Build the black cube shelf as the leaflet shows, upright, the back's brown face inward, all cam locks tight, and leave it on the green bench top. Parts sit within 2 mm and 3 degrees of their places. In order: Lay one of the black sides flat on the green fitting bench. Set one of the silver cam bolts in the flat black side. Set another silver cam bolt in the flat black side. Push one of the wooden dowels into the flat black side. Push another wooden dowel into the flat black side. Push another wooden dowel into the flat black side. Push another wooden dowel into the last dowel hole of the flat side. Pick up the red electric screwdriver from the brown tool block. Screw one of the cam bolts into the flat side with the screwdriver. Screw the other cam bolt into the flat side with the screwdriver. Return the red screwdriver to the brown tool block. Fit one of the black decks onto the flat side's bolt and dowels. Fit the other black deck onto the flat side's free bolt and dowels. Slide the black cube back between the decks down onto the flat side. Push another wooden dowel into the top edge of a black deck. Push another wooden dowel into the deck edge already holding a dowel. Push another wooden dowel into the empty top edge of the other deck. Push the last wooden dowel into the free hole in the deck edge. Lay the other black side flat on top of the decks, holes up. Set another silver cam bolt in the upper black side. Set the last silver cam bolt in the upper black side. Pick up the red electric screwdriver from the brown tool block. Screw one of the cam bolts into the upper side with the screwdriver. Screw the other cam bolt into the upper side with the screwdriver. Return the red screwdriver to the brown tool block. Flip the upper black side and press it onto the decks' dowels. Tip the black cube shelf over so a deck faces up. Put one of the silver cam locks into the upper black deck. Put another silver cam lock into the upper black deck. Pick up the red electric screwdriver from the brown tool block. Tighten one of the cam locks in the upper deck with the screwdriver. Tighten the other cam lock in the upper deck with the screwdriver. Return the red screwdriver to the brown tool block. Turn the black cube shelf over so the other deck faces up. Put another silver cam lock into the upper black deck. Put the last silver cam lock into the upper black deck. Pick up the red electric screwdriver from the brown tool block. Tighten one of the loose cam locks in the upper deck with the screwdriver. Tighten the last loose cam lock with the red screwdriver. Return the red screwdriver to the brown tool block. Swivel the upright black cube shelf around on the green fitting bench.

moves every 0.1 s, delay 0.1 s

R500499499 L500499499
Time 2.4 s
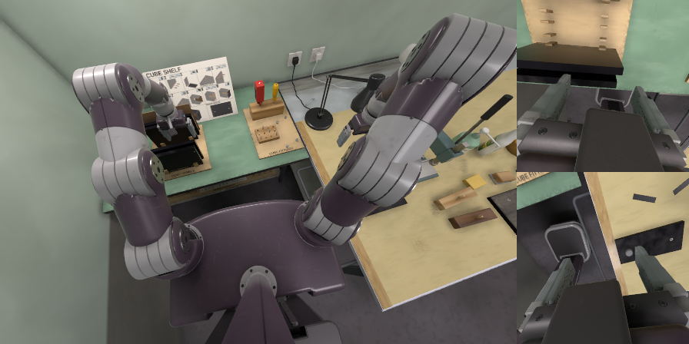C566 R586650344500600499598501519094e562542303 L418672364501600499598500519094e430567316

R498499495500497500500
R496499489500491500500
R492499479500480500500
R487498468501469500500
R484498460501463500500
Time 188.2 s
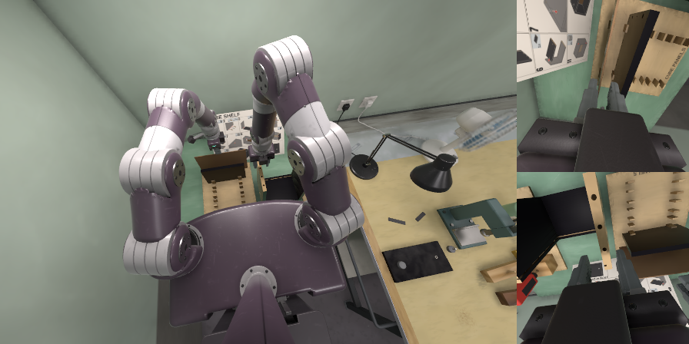C566 R502685337500600500402500481040e510560322 L451700364500600500519500402019e450586323

R500499499
L499499499
hold
hold
L501506500
L502513501500501500500
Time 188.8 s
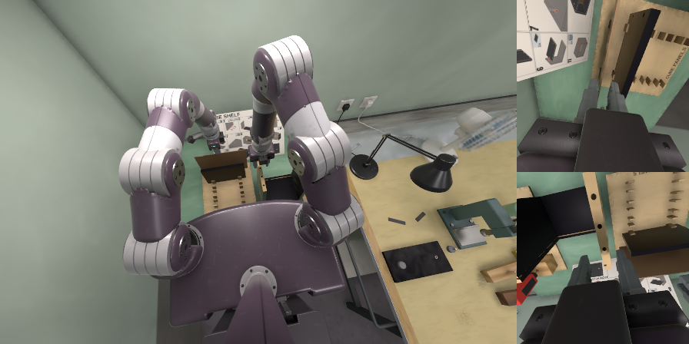C566 R502685337500600500402500481040e510560322 L450700364500600500519500402019e449587324

L502522501
L501526500
L501524499
L501517499
L500509498
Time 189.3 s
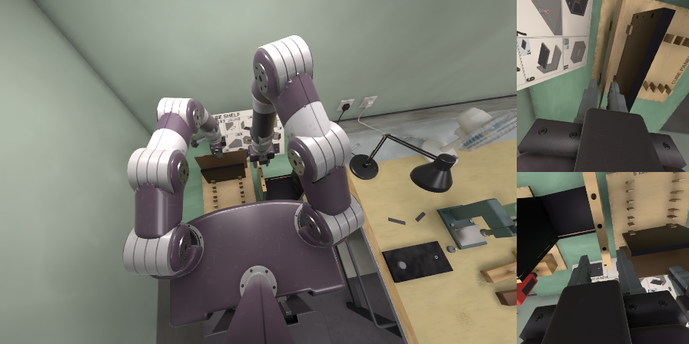C566 R502685337500600500402500481040e510560322 L451712365500600499519500402019e450598326

L500503498
hold
L501499499500500500481
hold
hold
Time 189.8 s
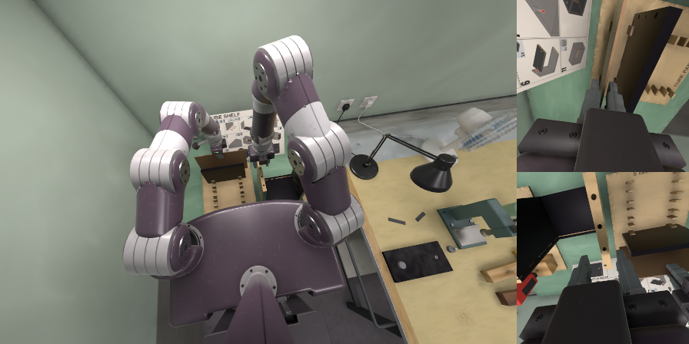C566 R502685337500600500402500481040e510560323 L451714364500600499518499402003e450599326

hold
hold
hold
L500498502
L500492502
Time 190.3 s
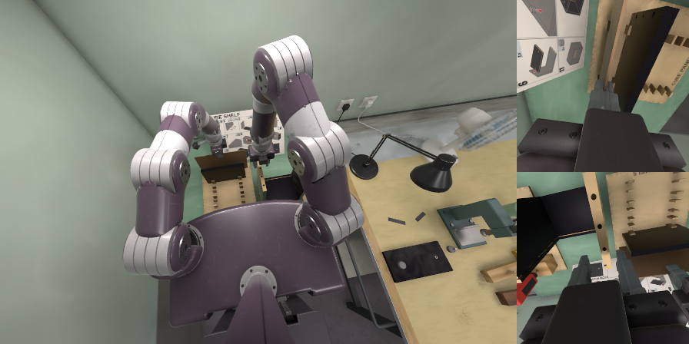C566 R502685337500600500402500481040e510560323 L451714364500600498518498402003e450599326

L500482502
L500465502
L500450502
L500440502
L500438500
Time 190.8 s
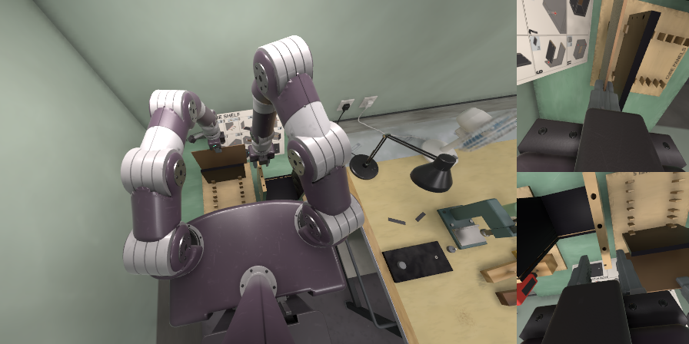C566 R502685337500600500402500481040e510560322 L451695365500600500519500402003e450583322

L500439499
L500444499
L500457499
L500472500
L500487499
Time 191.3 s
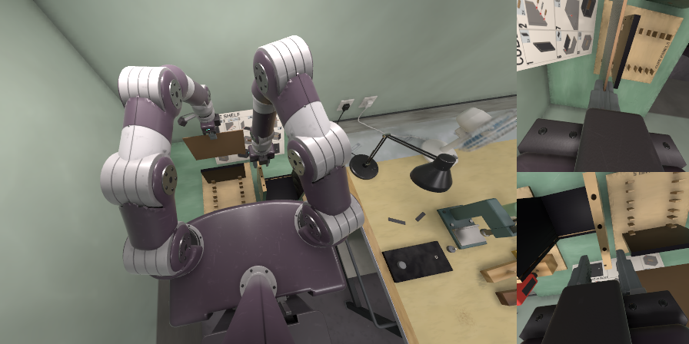C566 R502685337500600500402500481040e510560323 L451671365500600500518500402003e449566315

L500495499
hold
L501498499
hold
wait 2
L501498498
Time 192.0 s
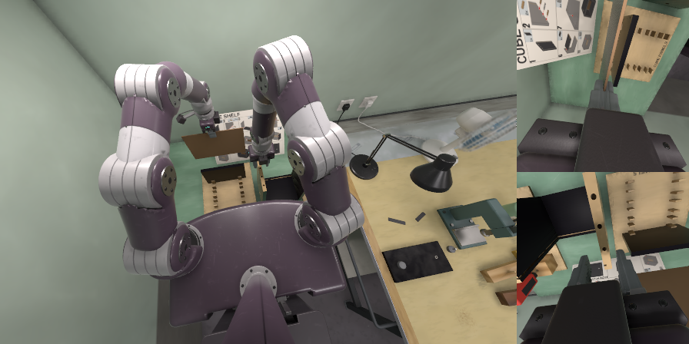C566 R502685337500600500402500481040e510560322 L451670365500600500518500402003e450565314

hold
hold
hold
R497498501504507502504 L497495493501499500500
R494497504507514505500 L493491486501497500500
R489495507511522510500 L487484473500495500500
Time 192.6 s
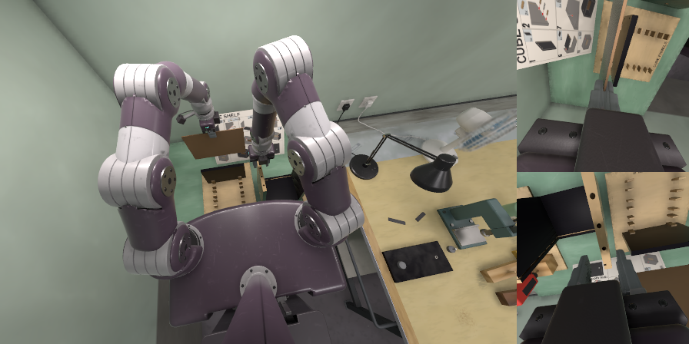C566 R501685338498600504401499488044e510559321 L450669363500600501520501402003e449562312

R486493509515528514500 L481478462499493500500
R484491510516530518500 L477473455499491500500
R485491511515530521500 L475471451499489500500
R485491511513529524500 L475471451499488500500
R486491511511528526500 L475471451499487501500
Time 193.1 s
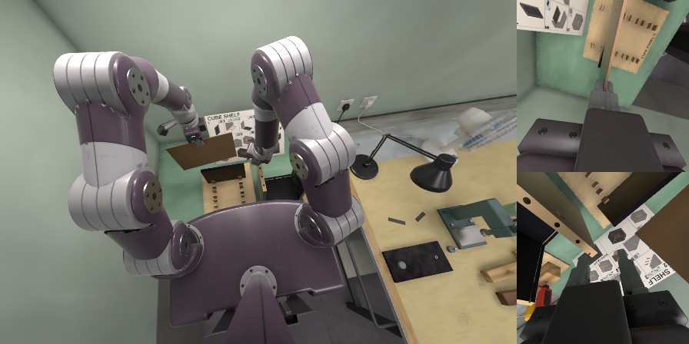C566 R494681344479592534412467533044e509560320 L440657343500600501535501406003e443546294

R486490511510525528500 L475472451499486501500
R485490510510521531500 L475472451499485500500
R484489509508516533500 L477473454499485500500
R484488509506512534500 L480475458499486501500
R484488509504508536500 L485481468499488501500
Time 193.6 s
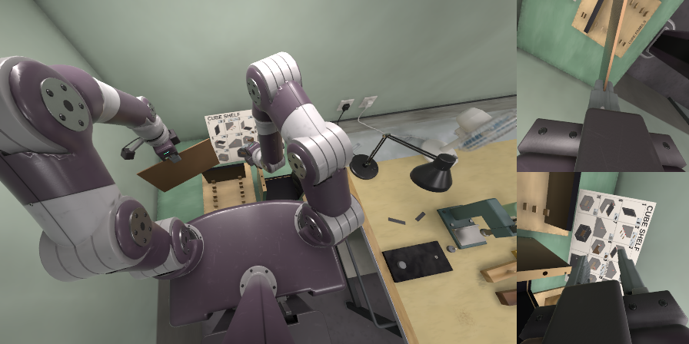C566 R485676350454566560460425552044e507572326 L427643318500600502558501418003e442535270

R484488508502503537500 L491488480499492500500
R483488507498498537500 L496494491499496500500
R483489507495493536500
R483489505491488534500
R484488503488484530500
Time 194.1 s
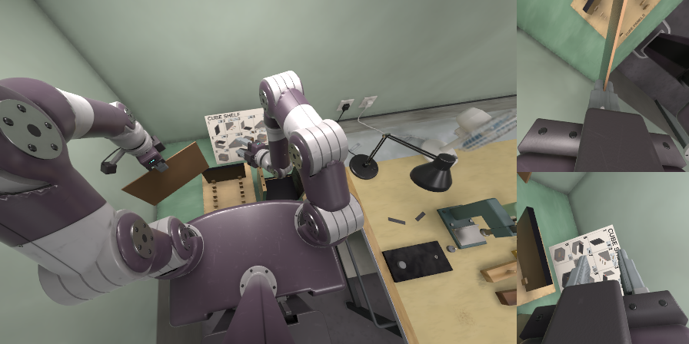C566 R476670355424529558513419557044e517588336 L423639311500600501565500424003e442533265

R485489501485479525500
R485491498483476521500
R485494496481473515500
R486497494481472510500
R487501491481471506500
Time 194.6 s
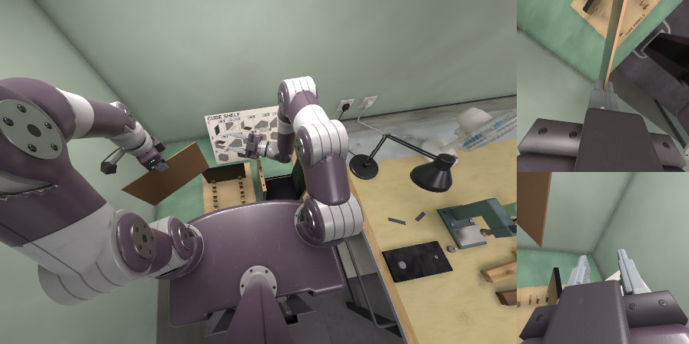C566 R467666355402506518512447584044e525594342 L423639311500600501565501424003e442533265

R489504488481470503500
R491506486481470500500
R493507484482470497500
R493508482483471495500
R493509480484471493500
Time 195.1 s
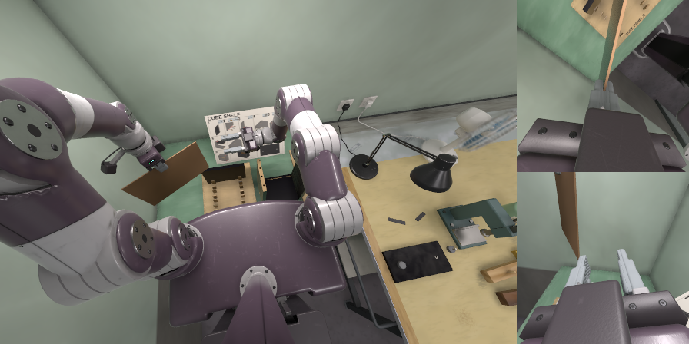C566 R461668348407501464464479591044e522606344 L423639311500600500565501424003e442533265

R488509477487475493500
R484508475491481494500
R483505478495490497500
R485501484498497499500
R492499491
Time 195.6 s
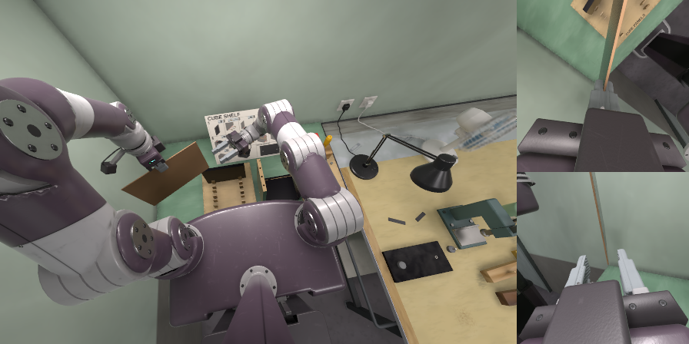C566 R454673337425500434434500575044e512614341 L423639311500600500565500424003e442533264

R498499497
hold
hold
hold
hold
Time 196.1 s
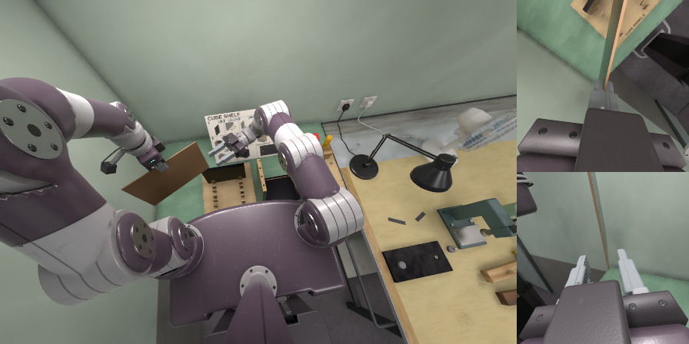C566 R452673336424500435435500576044e511614341 L423639311500600500565500424003e442533265

R501499498
hold
hold
hold
R495498495
R488498490
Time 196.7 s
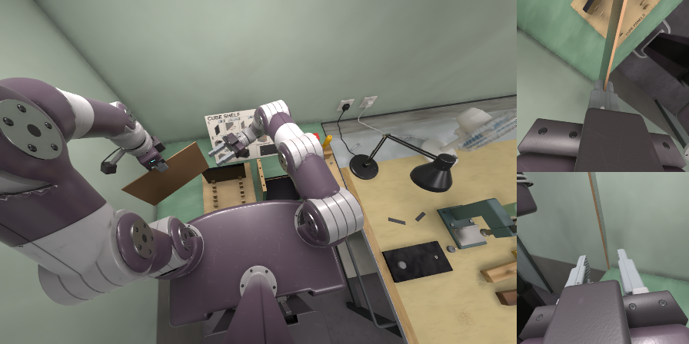C566 R452672336424500435435500576044e510614341 L423639311500600500565500424003e442533265

R480498484
R474498479
R472498477
R473498477
R479499480
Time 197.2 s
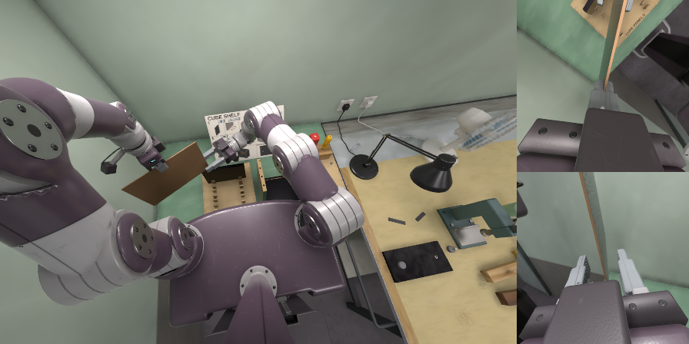C566 R440672327424500434434500576044e501612336 L423639311500600500565500424003e442533265

R485500485
R493499492
hold
hold
hold
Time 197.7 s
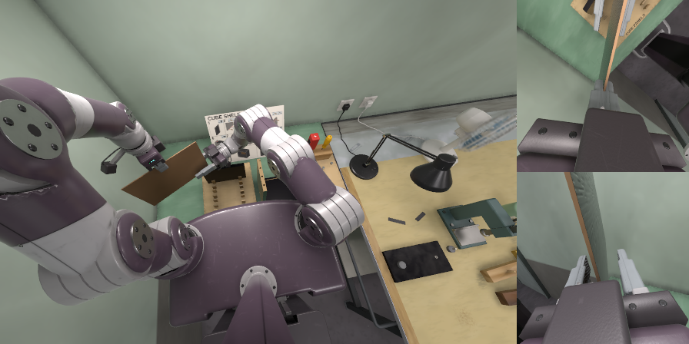C566 R434672322424500435435500576044e497611334 L423639311500600500565500424003e442533265

R501499499501500500460
R501499499500500500460
R501499499500500500460
hold
hold
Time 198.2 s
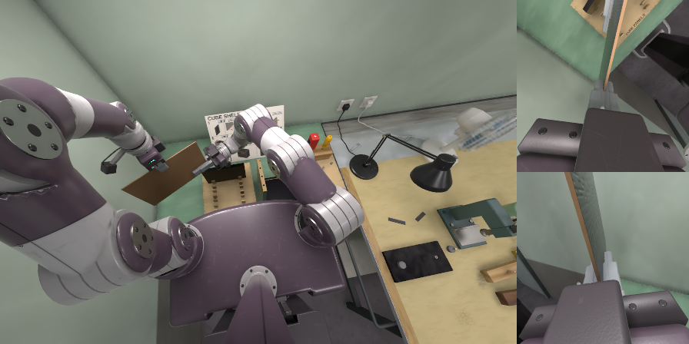C566 R434672322424500435435499576007e497611334 L423639311500600501565500424003e442533265

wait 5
L501499499500500500527
hold
hold
hold
L502497499
